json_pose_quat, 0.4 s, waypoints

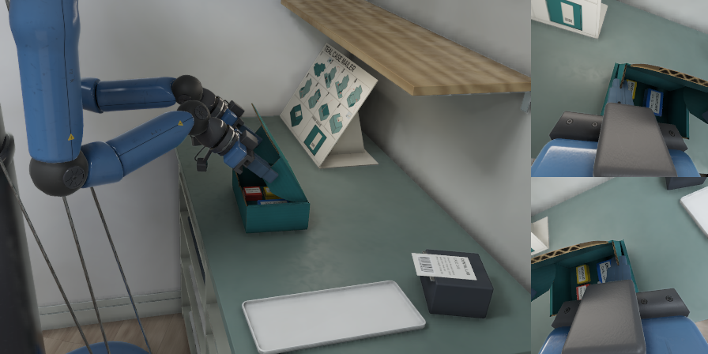R 491 -69 145, 78 -9 -62, -17 -98 -7, 2. L 503 129 145, 78 -1 -62, 4 -100 6, 2. Base. Camera 160 -1195 735, 24 86 -45, 97 -25 5
{"right": {"position": [0.491, -0.069, 0.145], "rotation": [0.007, 0.896, -0.091, 0.434], "gripper": 0.002}, "left": {"position": [0.503, 0.129, 0.145], "rotation": [0.020, 0.900, 0.034, 0.433], "gripper": 0.002}, "base": [0.000, 0.000, 0.000]}

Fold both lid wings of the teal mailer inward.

{"right": {"position": [0.476, -0.069, 0.119], "rotation": [0.004, 0.839, -0.077, 0.539], "gripper": 0.000}, "left": {"position": [0.488, 0.132, 0.119], "rotation": [0.028, 0.842, 0.029, 0.538], "gripper": 0.000}}
